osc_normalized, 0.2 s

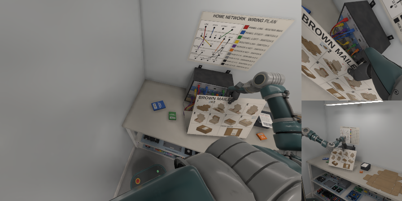R 280 -613 257, -29 7 -95, 92 -26 -30, 0, tips 15 42 123, 20 55 125, 4 53 124, -13 52 122, -28 53 109. Base. Camera 117 -34 794, 54 -21 -82, -37 -93 0

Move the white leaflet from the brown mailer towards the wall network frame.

[0.011, -0.018, 0.028, -0.031, -0.044, 0.072, 1.00, 0.000, 0.000, 0.000, 0.000, 0.000, 0.000, 0.000, 0.000, 0.000, 0.000, 0.000, 0.000, 0.000, 0.000, 0.000, 0.000, 0.000, 0.000]
